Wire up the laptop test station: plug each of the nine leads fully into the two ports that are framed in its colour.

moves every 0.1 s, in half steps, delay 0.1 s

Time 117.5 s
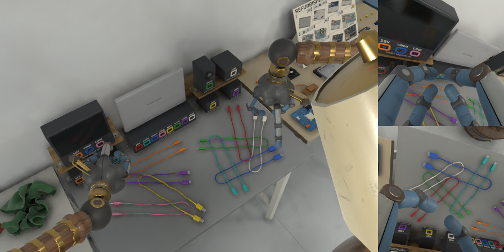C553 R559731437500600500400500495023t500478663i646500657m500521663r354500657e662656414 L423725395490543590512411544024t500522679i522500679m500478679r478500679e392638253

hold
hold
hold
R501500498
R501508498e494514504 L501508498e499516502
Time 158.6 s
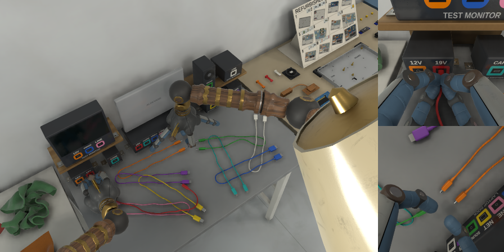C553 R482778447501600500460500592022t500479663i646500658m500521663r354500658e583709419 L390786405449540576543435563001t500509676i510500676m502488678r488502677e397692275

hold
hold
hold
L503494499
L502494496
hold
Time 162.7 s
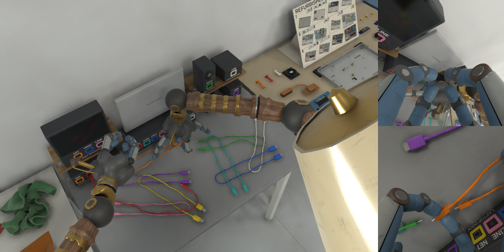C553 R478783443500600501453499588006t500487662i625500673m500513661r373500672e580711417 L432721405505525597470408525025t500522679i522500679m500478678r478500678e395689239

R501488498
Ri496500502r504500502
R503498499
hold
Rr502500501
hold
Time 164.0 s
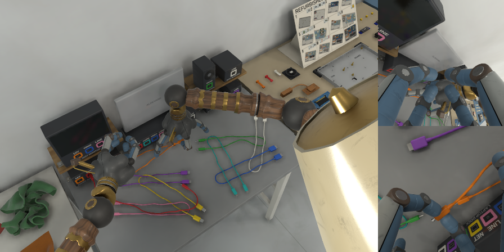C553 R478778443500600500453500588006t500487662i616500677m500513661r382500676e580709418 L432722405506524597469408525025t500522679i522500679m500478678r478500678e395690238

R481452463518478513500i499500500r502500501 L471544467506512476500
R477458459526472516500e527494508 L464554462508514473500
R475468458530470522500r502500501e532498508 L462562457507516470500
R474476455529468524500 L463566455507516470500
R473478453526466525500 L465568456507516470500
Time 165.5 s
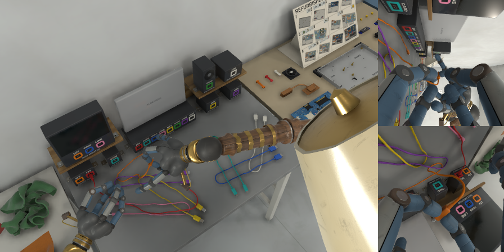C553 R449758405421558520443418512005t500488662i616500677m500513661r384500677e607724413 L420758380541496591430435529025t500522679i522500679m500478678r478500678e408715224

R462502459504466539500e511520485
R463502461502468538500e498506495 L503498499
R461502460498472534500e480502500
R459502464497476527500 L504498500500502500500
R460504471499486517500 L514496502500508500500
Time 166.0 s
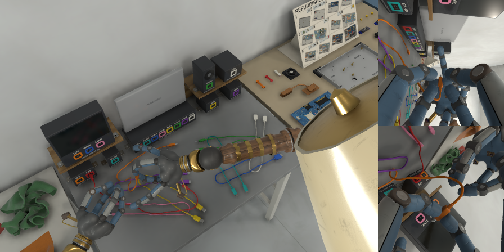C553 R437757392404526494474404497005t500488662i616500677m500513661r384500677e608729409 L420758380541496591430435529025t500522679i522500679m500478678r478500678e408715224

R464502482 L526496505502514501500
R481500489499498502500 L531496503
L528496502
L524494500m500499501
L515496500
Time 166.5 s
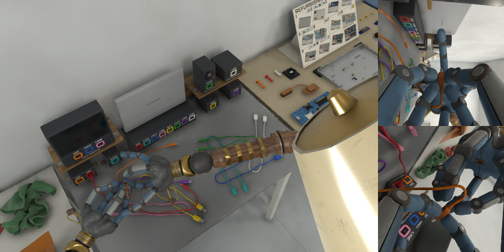C553 R429758387403519487481402496005t500488662i616500677m500513661r384500677e601730409 L426758381547495588432434533025t500522679i522500679m500478678r478500678e406714227

L509498500
Lm499500500
hold
hold
L503498499500498496500
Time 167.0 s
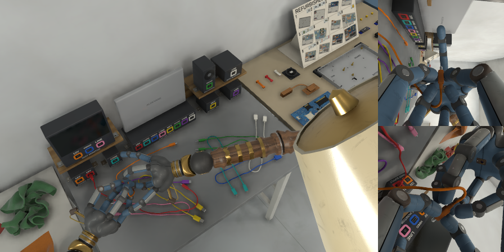C553 R429758387403519487481402496005t500488662i616500677m500513661r384500677e601730409 L428758381547495588432434533026t500523679i522500679m500477679r478500678e407714226

L505498498501494492500m500501500
L506500496501492492500m500501499
L505500498501492492500
hold
L504498500
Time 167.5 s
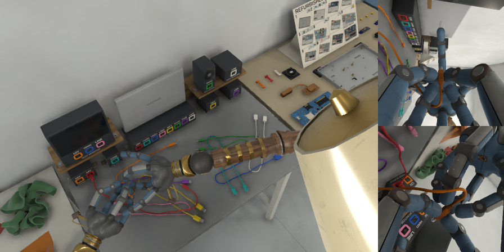C553 R429757387403519487481402496005t500488662i616500677m500513661r384500677e601730409 L428758381542491590426439528025t500523679i522500679m500478678r478500678e410719223

hold
Lt500494500i494500500m500505501r504500501
Lt500489500i490500500m500510501r510500501
Lt500497498i495500497m500504498r504500498
Lt500491495i486500492m500514492r514500492
Lt500499500i499500500m499502499r502500499
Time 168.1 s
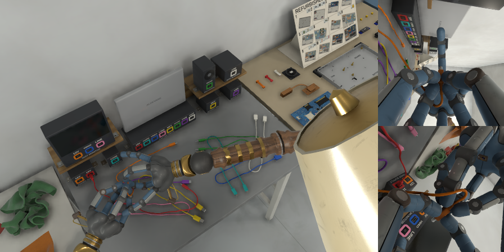C553 R429757387403519487481402496005t500488662i616500677m500513661r384500677e601730409 L428758381542491590426439528011t500515678i514500677m501484678r484500678e411720223

Lt500493498i492500497m499511496r510500496
Lt500489494i485500491m499519489r518499490
Lt500484490i478500485m499526483r525499484
Lm498524484
Li480500487
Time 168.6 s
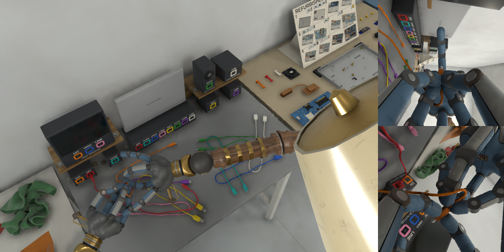C553 R429757387403519487481402496005t500488662i616500677m500513662r384500677e601730409 L428758381542491590426439528002t500510676i510500675m502488677r488502677e411720223

Lt500487492
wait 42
L504498500
L505498498
L507496499
hold
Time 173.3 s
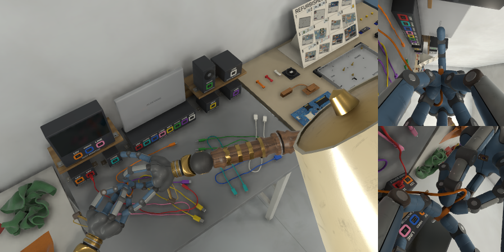C553 R429758387403519487481402496005t500488662i616500677m500513661r384500677e601730409 L429758381542491590426439528002t500510676i509500675m502488677r488502677e411720223

hold
Rt500505496m500491494
Rt500499500m500499500 L503498499
Rm500501500
Rt500499500m500502500
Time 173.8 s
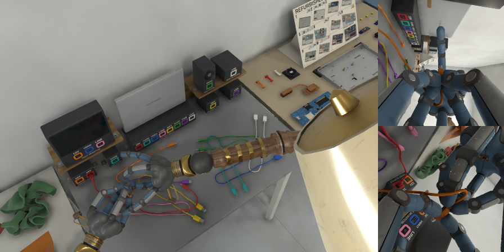C553 R429757387403519487481402496006t500487662i616500677m500513662r384500677e601730409 L429758381542491590426439528002t500510676i509500675m502488677r488502677e411720223

Rt500498499m500502499
Rt500497499m500502499
Rt500493500i513500494m500506500r488500494
Ri517500491r481500489
Rt500496501i517500490m500504501r477500486
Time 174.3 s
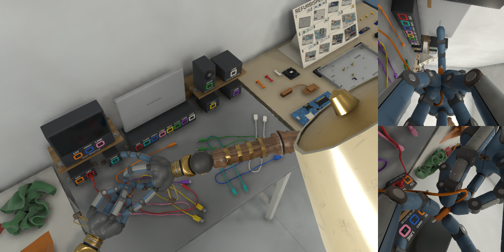C553 R429758387403519487481402496017t500481662i622500674m500518662r378500674e601730409 L429758381542491590426439528002t500510676i509500675m502488677r488502677e411720223

Rt500499501i516500489r484500489
Ri514500489r489500491
Ri510500492r495500495
Ri506500495r497500497
Rr494500494
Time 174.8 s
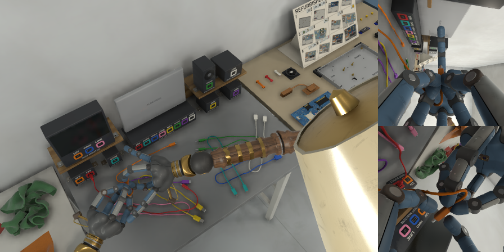C553 R429758387403519487481402496022t500479663i643500660m500521662r360500663e601730409 L429758381542491590426439528002t500510676i509500675m502488677r488502677e411720223

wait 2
Rt500505500m500496501
hold
Rt500505500m500495500
Rt500505500m500494500
Rt500505500m500495500
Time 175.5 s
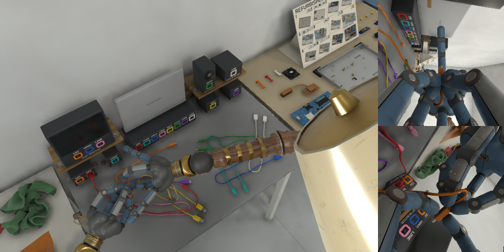C553 R429758387403519487481402496012t500484663i646500658m500516663r360500663e601730409 L429758381542491590426439528002t500510676i509500675m502488677r488502677e411720223

Rt500505500m500495500
Rt500502498m500496497
Rt500505494i495500504m500490491r497500498
Rt500509491i493500506m500484486r501500501
Rt500510492i492500506m500484487r505500504
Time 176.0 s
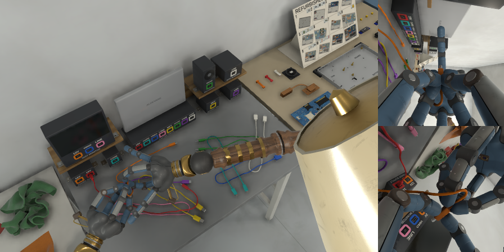C553 R429757387403519487481402496006t500487663i645500658m500513663r360500663e601730409 L429758381542491590426439528002t500510676i509500675m502488677r488502677e411720223

Rt500510493i492500506r508500506
Ri492500506r508500506
Ri492500505r506500504
Ri492500505r506500504
Ri492500505r505500503
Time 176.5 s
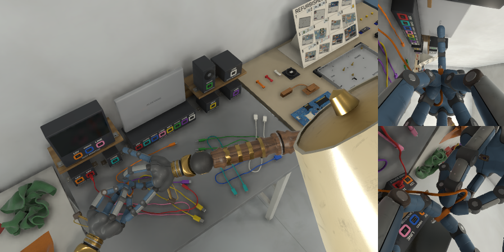C553 R429758387403519487481402496005t500488662i631500669m500513662r369500669e601730409 L429758381542491590426439528002t500510676i509500675m502488677r488502677e411720223

Ri492500505r505500503
Ri491500505r505500503
Ri492500504r505500503
hold
Ri496500502
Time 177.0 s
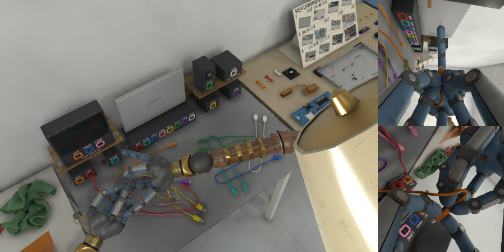C553 R429758387403519487481402496005t500488662i620500675m500513662r375500673e601730409 L429758381542491590426439528002t500510676i509500675m502488677r488502677e411720223

hold
Lt500489493i483500489m498520487r519498488
Lt500498497i495500496m498509494r508498494
Lt500508501i508500501m498495500r495498500
Lt500511502i512500503m498490501r490498502
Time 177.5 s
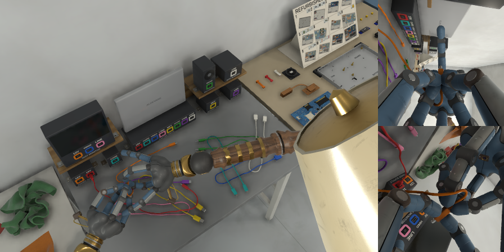C553 R429758387403519487481402496005t500488662i616500677m500513662r377500674e601730409 L429758381542491590426439528005t500512676i510500676m502488677r487502677e411720223

Lm498489502r490498503
Lm498490503
Li503500501m499493502r497500501
Lm499496501
hold
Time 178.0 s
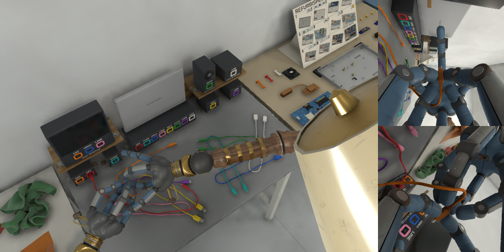C553 R429758387403519487481402496005t500488662i616500677m500513662r377500674e601730409 L429758381542491590426439528028t500522678i522500679m500475679r477500679e411720223

Lm500499500
L503498499501502498500m500501500r501500499
L500498500500504496500
L497500501501508494500m500501500
L496500500501508494500m500501500
L498500499501506494500m500501500r500500501
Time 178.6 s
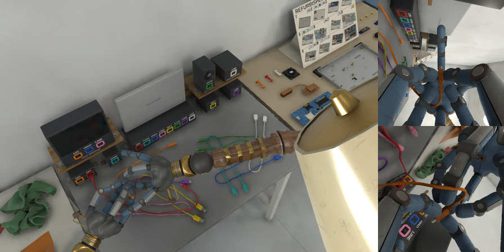C553 R429758387403519487481402496005t500488662i616500677m500513662r377500674e601730409 L428758381545489588425441531026t500522678i522500679m500476679r478500678e410719225

Lm500502500
hold
hold
hold
L504498500498498499500
L507498499497496497500t500498501i498500501m500503500r504500500
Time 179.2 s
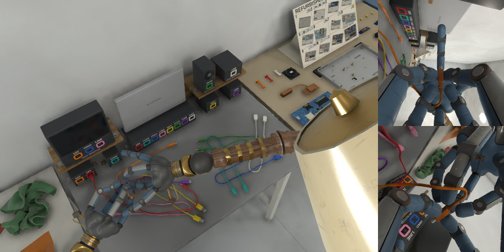C553 R429757387403519487481402496005t500488662i616500677m499513662r377500674e601730409 L428758381547488588424443532024t500522678i522500679m500478679r478500679e409719227

L507498499t500492501i492500501m500505500r506500500
Lt500495500i493500500m500506500
Lt500494499i493500499m500506499r506500499
Lt500496499i495500499m500506499r506500499
Lt500497498i495500497m500504497r505500497
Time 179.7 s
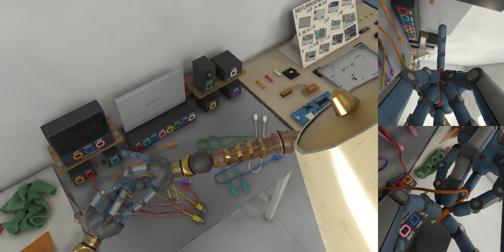C553 R429758387403519487481402496005t500488662i616500677m499513662r377500674e601730409 L429758381545488588423445532010t500514679i514500679m500484679r484500680e410719226

Lt500492496i487500493m500512493r513500493
Lt500486492i479500487m499521487r522499486
Lt500484490i476500484m499525484r526499483
Lt500485491
Rt500510492i499500500m501485489
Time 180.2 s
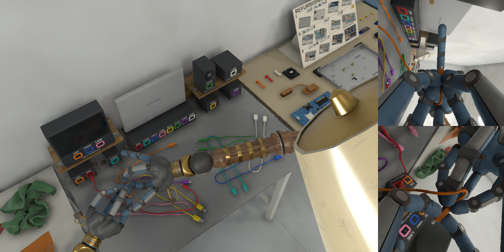C553 R429758387403519487481402496005t500488662i616500677m499513662r377500674e601730408 L429758381545488588423445532003t500510676i510499677m502487677r488501678e410719226

hold
hold
L504498500
hold
L505498498
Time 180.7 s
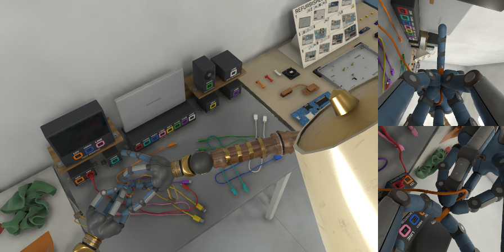C553 R429758387403519487481402496005t500488662i615500677m500513662r377500674e601730408 L429758381545488589423445532002t500509677i510499677m502487677r488501678e410719226

L505496498
hold
Rt500507494m500488492 L504498500
Rt500503498m500496497
Rt500499500m500501500
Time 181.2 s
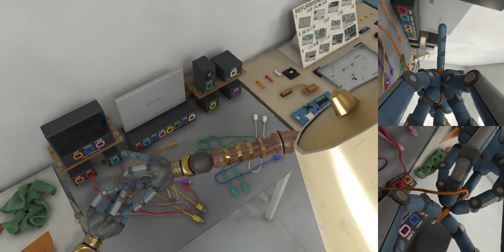C553 R429757387403519487481402496006t500488661i615500677m500513662r377500674e601730409 L429758381545488589423445532002t500509677i510499677m502487677r488501678e410719225

Rt500499500
Rt500498500m500501500
Rt500498500m500502500
Rt500494500i506500497m500506499r496500498
Rt500493501i518500490m500507500r487500492
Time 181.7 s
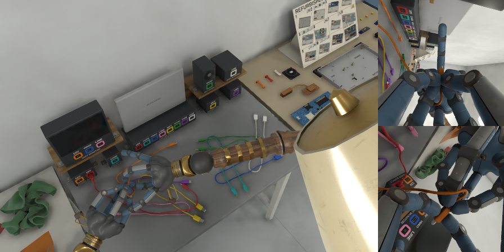C553 R429758387403519487481402496011t500485662i615500677m500516663r377500674e601730409 L429758381545488589423445532002t500509677i510499677m502487677r488501677e410719225

Ri520500489m500505500r483500488
Ri520500488m500502501 Lt500501501i499501500m498502500r503499499
Ri514500490 Lt500494497i489501494m498511494r512499493
Ri509500492r495500496 Lt500487492i480501487m498521487r522499486
Rr495500496 Lt500501501i501500501m498500500r500499500
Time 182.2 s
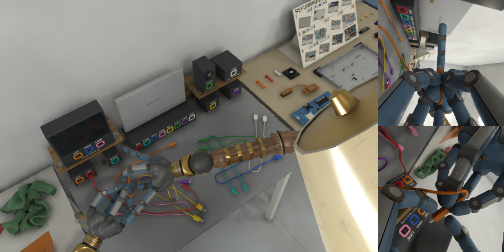C553 R429758387403519487481402496023t500479663i641500662m500521663r362500665e601730409 L429758381545488589423445532003t500510677i510500677m502487678r488501678e410719225

Ri503500497r495500496 Lt500496498i493500496m498508496r509499495
Ri503500498r495500496 Lt500490494i484500490m498517490r517499489
Rr495500495 Lt500501500i501500500m498502500r502499500
Ri505500496 Li502501501m498502501
R504498500i504500496r496500496 Lt500501501r502498501
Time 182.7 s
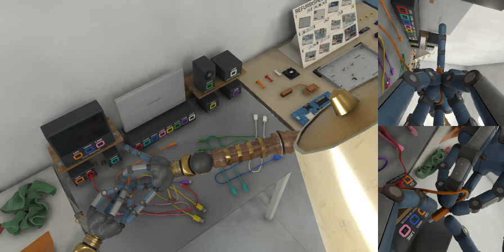C553 R429758387403519487481402496023t500479663i643500661m500521663r358500661e601730409 L429758381545488589423445532007t500512679i512500678m501486679r486501680e410719225

R513496501i503500497r497500497 Lm498503499r503498499
R525492503i503500497r497500497 L501498498m498504499r504498498
R533490504501500494500 L489502500504498506500i499500500r504497498
R537490506501500487500r497500497 L475508497507498514500m497504498
R534488507502500477500i505500496r497500497 L465516500510498522500m497504498r505497497e499506517
